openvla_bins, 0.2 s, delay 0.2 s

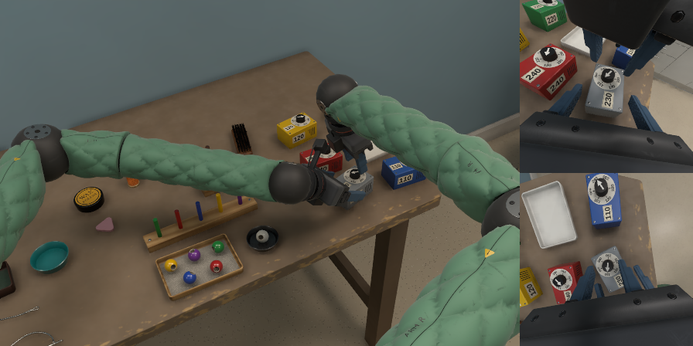R 220 -26 1236, 30 62 73, 44 58 -68, 42. L 195 29 1245, 65 4 76, 66 47 -59, 84. Camera 927, -7 -73 -68

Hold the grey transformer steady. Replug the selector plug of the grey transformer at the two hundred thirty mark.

128 133 132 128 128 128 98 130 128 131 129 129 127 102
